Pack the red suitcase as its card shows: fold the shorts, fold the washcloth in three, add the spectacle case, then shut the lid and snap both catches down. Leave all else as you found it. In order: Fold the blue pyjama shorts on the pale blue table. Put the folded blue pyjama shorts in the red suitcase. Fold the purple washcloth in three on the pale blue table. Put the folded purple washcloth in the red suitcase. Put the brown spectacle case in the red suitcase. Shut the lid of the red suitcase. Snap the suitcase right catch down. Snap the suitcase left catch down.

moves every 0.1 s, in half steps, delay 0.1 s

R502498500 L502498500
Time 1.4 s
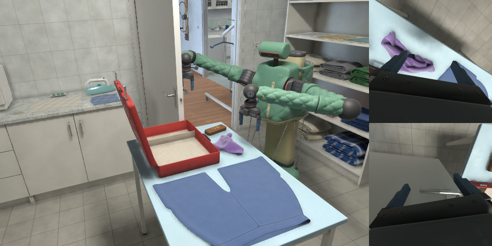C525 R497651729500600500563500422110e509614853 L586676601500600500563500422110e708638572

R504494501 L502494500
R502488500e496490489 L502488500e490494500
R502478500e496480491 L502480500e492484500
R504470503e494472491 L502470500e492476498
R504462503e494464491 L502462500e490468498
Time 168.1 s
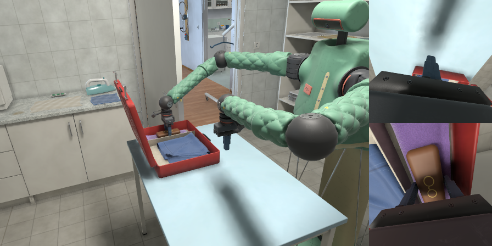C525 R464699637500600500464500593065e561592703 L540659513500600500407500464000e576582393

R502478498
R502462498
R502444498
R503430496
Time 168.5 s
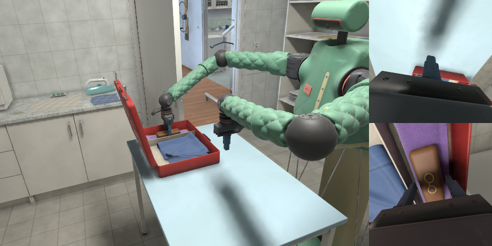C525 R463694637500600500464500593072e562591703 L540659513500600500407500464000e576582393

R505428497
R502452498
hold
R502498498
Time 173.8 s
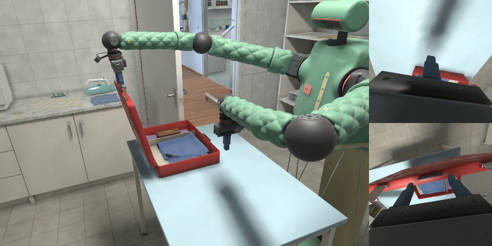C525 R415596573507600503464500593085e524554632 L540659512500600500407500464000e576582394

R504516501
R504516501
R502512498
R502506498
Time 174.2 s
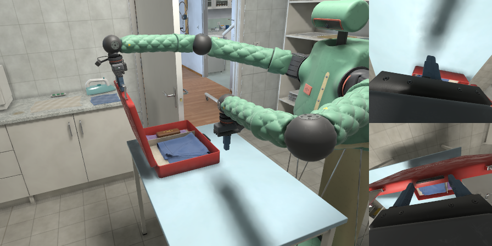C525 R415600574507600503464500593085e524556633 L540659512499600500407500464000e576582394

R504502499
hold
hold
hold
R504496499498500500460
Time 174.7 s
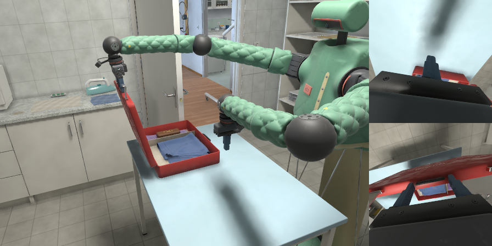C525 R415602574507600503464500593085e524557633 L540659512499600500407500464000e576582394

R504496499498500500460
R504496501500502500460
R504496499500500500490
R504496499500500500490
R504496499500500500490
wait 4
R508496502502502502500
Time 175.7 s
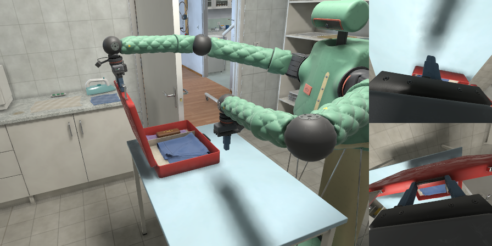C525 R415602574507600502464500593070e524557633 L540659512499600500407500464000e576582394

R514494503
R521492506
R527490510502502502500
R532490511
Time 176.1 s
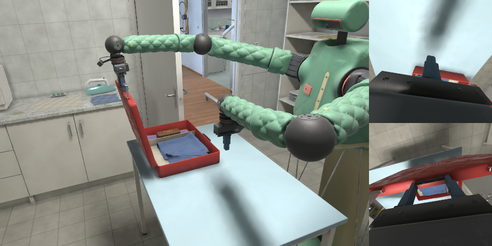C525 R417601575505600502464500593070e525557637 L540659512500600500407500464000e576582394

R536490512500500502500
R536490512e507500514
R538492512500500502500
R538492512
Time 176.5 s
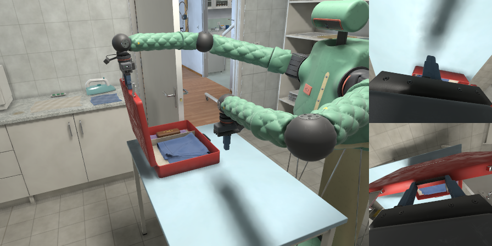C525 R424600577503600501464500593070e529555646 L540659513499600500407500464000e576582394

R538492512500500500500
R536494512500500500500
R536494512500500502500
R536496512
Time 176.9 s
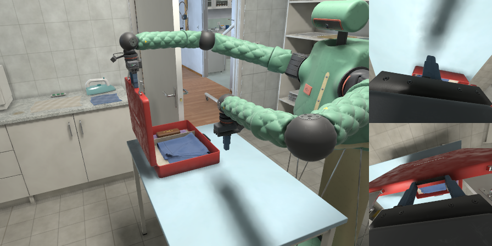C525 R431599580501600501465500594070e532554656 L540659512500600500407500464000e576582394

R536496512500498502500
R534496511
R531498510500500500500
R523498507500500500500
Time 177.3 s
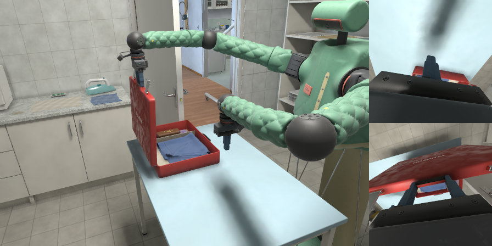C525 R438599583499600500465500593070e536554664 L540659512499600500407500464000e576582394

R516498503
hold
hold
hold
R510498502
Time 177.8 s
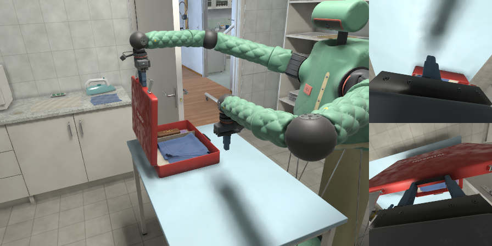C525 R440599583499600500465500594070e538554667 L540659512500600500407500464000e576582394

R517498506500498500500
R531500510
R540500514500498502500
R548504516e515506526
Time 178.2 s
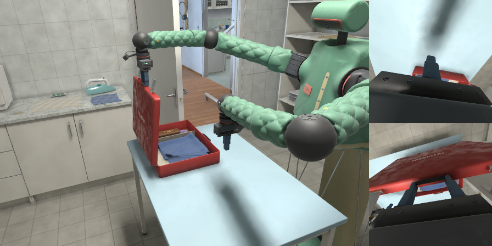C525 R444599585498600499464500593070e540555670 L540659512500600500407500464000e576582394

R553506519500498502500e517504528
R555508520500498502500
R553510519499498504500
R555512520499500504500
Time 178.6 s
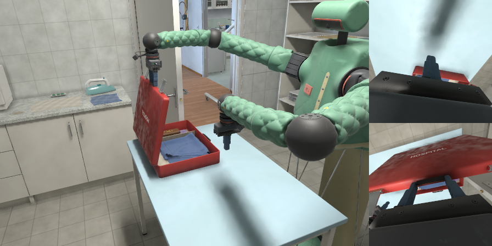C525 R455601589495600498464500593070e546555680 L540659513499600500407500464000e576582394

R555514520499500504500
R553516519
R554518517500500502500
R552520517499500504500
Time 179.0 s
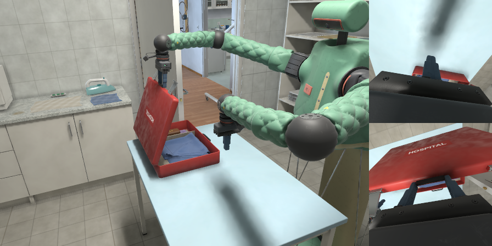C525 R466604593492600497464500593070e553558690 L540659513499600500407500464000e576582393

R554522517499500504500
R551524519500500502500e523514527
R550524516499500504500
R550526516499500504500
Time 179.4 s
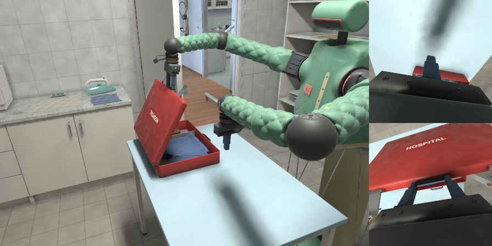C525 R476609597489599496464500593070e560561698 L540659513499600500407500464000e576582393

R550528516500500502500
R548530516500500502500
R546532516499500504500
R544532515499500504500
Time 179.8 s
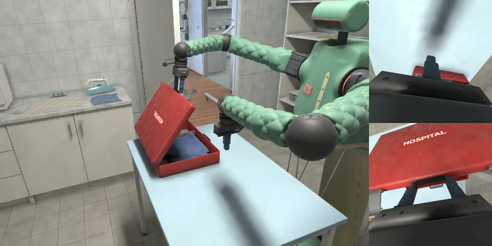C525 R486616601485599494464500593070e568566706 L540659513499600500407500464000e576582393

R542532515499500504500
R542536513e522516521
R542538513499500504500e523516519
R540538512499500504500e523518519
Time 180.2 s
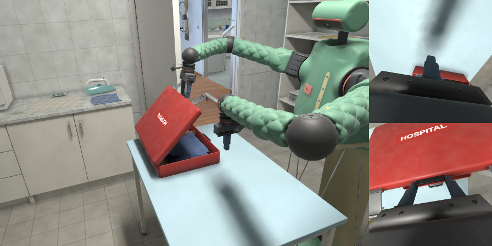C525 R495624605482598493464500593070e575570713 L540659513499600500407500464000e576582393

R538540512500500502500
R536540512500500502500
R534540511499500504500
R534544511499500504500
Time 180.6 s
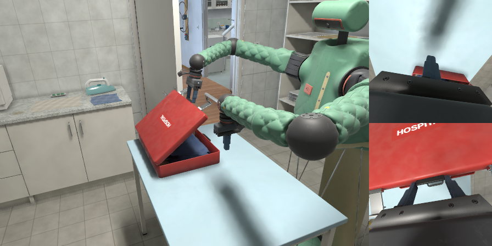C525 R503633608479597492464500593070e581575718 L540659513499600500407500464000e576582393

R532542511499500504500
R531544510499500504500
R529546508499500504500
R527546508
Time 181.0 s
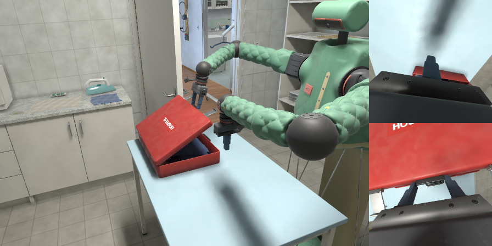C525 R509643610475596491464500593070e588580722 L540659513499600500407500464000e576582393

R527548508500500502500
R525546507499500504500
R525548507499500504500e509510504
R523550507499500504500
